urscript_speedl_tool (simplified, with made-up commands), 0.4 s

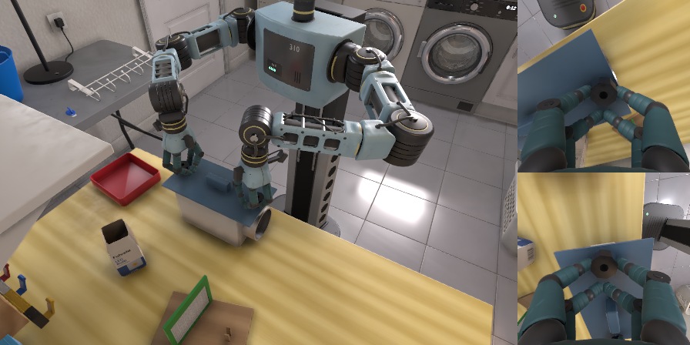R -202 604 644, 6 100 -5, 62 0 79, 27, tips 19 -21 130, 19 22 131, -19 5 126, -19 -8 126. L -23 604 525, -7 100 -4, 53 0 -84, 27, tips 18 21 130, 19 -22 131, -19 -7 127, -19 7 126. Base. Camera 756, -1 69 72, 100 1 0

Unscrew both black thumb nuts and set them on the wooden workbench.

right: speedl(in_tool([0.014, 0.034, -0.002, -0.16, 0.00, -2.02]), a=5)
right: rq_move(226)
right: set_thumb([0.000, -0.010, 0.003])
right: set_index([0.000, 0.014, 0.007])
right: set_middle([0.000, 0.012, 0.005])
right: set_ring([0.000, -0.014, 0.006])
left: speedl(in_tool([0.013, 0.033, -0.002, -0.17, 0.00, -2.03]), a=5)
left: rq_move(227)
left: set_thumb([0.001, 0.006, 0.002])
left: set_index([0.000, -0.012, 0.006])
left: set_middle([0.000, -0.013, 0.004])
left: set_ring([0.000, 0.011, 0.004])
set_base([0.000, 0.000, 0.000])
